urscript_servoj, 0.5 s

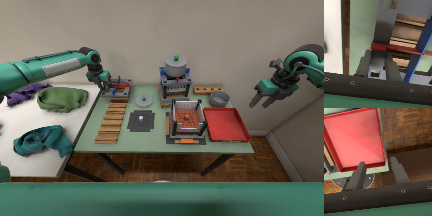R joints 99 79 -93 117 -86 94 -141, 472 -424 187, 1 0 -100, -1 -100 0, 48. L joints 93 46 -102 79 94 -81 31, 684 348 89, -1 1 -100, -2 -100 -1, 27. Torso joints 569. Base. Head 0 50. Camera 132 -1 575, 64 0 -77, 0 -100 0
servoj([1.7328, 1.3762, -1.6152, 2.0492, -1.4959, 1.6482, -2.4551]) # right
rq_move(143) # right
servoj([1.6236, 0.8031, -1.7851, 1.3753, 1.6352, -1.4122, 0.5482]) # left
rq_move(192) # left
set_torso([0.569])
set_base([0.000, 0.000, 0.0000])
set_head([-0.0009, 0.8744])

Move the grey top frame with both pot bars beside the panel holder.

servoj([1.5659, 0.7842, -1.7824, 1.3319, 1.6124, -1.3601, 0.5285]) # left
rq_move(254) # left
